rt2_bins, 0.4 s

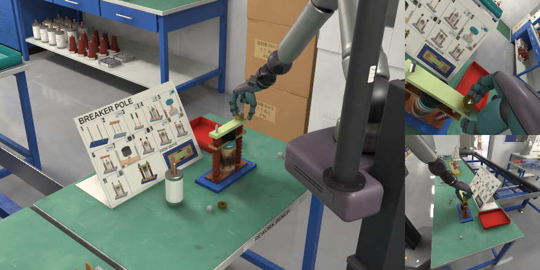R 573 39 1014, 0 1 -100, 91 42 0, 37, tips 14 22 124, 23 76 126, 6 72 125, -10 40 66, -21 39 59. Camera -733 795 1756, 80 -37 -48, -42 -91 1

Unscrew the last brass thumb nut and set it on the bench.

0 145 146 129 128 128 128 164 128 128 128 128 128 128 128 128 128 128 128 128 128 128 128
